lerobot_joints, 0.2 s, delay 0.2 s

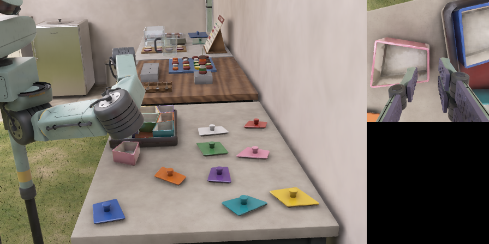R joints 38 101 -66 136 -65 98 -69, 481 162 903, 0 0 -100, 16 99 0, 28. Torso joints 581. Base. Camera 712 -1125 1409, -4 94 -35, 100 3 -4
{"j1.pos": 38.2, "j2.pos": 101.4, "j3.pos": -66.1, "j4.pos": 135.6, "j5.pos": -64.8, "j6.pos": 98.0, "j7.pos": -69.1, "grip.pos": 23, "t1.pos": 581.1, "forward.pos": 0.0, "left.pos": 0.0, "turn_left.pos": 0.0}

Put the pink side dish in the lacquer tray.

{"j1.pos": 38.2, "j2.pos": 100.4, "j3.pos": -68.5, "j4.pos": 136.7, "j5.pos": -67.1, "j6.pos": 96.9, "j7.pos": -68.9, "grip.pos": 23, "t1.pos": 581.0, "forward.pos": 0.1, "left.pos": 0.2, "turn_left.pos": 0.0}
